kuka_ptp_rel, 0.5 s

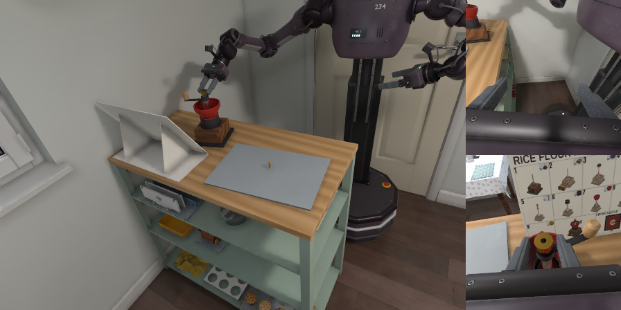R joints -23 54 48 107 -53 -25 -106, 514 -570 1113, 83 -19 -52, -23 -97 0, 40. L joints 10 67 -14 128 -69 42 -147, 289 103 1088, -31 -88 -36, -95 33 0, 110. Torso joints 792. Base. Camera 1443 98 1574, -69 -44 -58, -44 89 -15

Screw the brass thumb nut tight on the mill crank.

R: PTP_REL {A1 5.28, A2 15.19, A3 -6.37, A4 -7.91, A5 -13.85, A6 3.52, A7 14.39}
R: GRIP(48.5)
L: PTP_REL {A1 -0.07, A2 0.04, A3 0.08, A4 0.05, A5 0.04, A6 0.03, A7 0.02}
